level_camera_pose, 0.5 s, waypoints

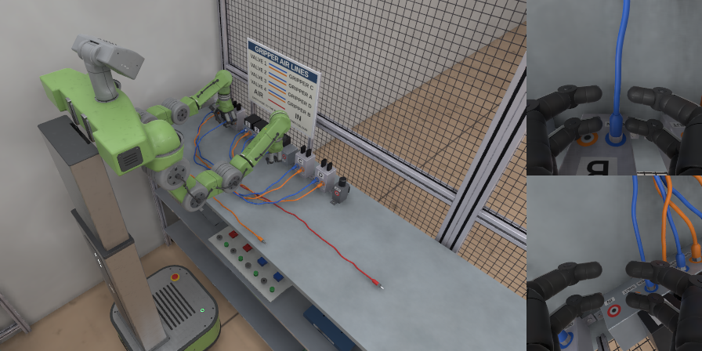R 34 1130 1350, -15 94 31, -33 -34 88, 22, tips 18 -19 131, 18 19 130, -18 19 131, -18 -19 131. L -187 1175 1656, -3 100 -3, -66 0 75, 23, tips 18 20 130, 18 -20 130, -18 -20 131, -18 20 131. Base. Camera 1217, 0 68 73, 100 -1 0
R509783588485594531467466588022t500500500i500500500m500500500r500500500 L453794664497600497434500575023t500500500i500500500m500500500r500500500 B500500500

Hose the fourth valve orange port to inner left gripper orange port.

R511783566497597523500477597022 L452789663497600497431500572021t500499500i500501501m500500501
